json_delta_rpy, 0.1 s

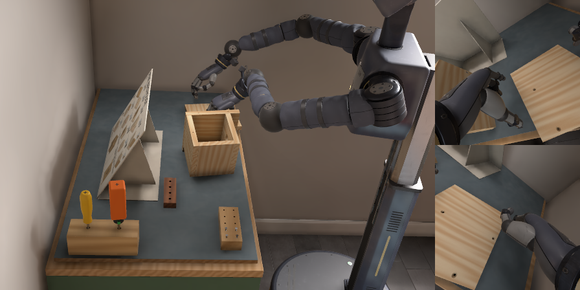R 649 -358 62, -5 13 -99, 93 36 0, 0, tips 53 89 71, 21 94 125, 4 94 126, -12 94 121, -30 89 109. L 567 -146 83, 5 -13 -99, -94 -33 -1, 72, tips 15 12 123, 15 -106 124, 6 -43 75, -10 -40 66, -21 -39 60. Base. Camera 394 1552 1093, 8 -83 -55, -99 -15 8

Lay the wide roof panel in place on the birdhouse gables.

{"left": {"position": {"x": 0.2, "y": -0.6, "z": -7.5}, "rotation": {"roll": -0.1, "pitch": 0.0, "yaw": 0.4}}}
